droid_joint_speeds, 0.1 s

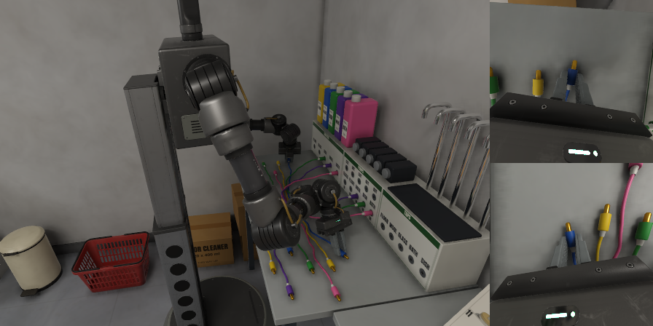R joints 16 25 -57 94 46 -99 78, 433 -297 18, 13 -40 -91, -95 -30 0, 16. L joints 16 21 -16 82 -51 -91 137, 487 373 17, 12 40 -91, 96 -28 0, 16. Torso joints 928. Base. Camera 17 -959 745, 15 87 -46, 98 -20 -6

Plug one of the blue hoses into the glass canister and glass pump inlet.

[0.17, 0.19, -0.30, 0.59, -0.19, 0.12, -0.06, 1.00, -0.16, 0.10, 0.39, 0.61, -0.62, 0.37, -0.34, 1.00, -0.006, 0.000, 0.000, 0.00]
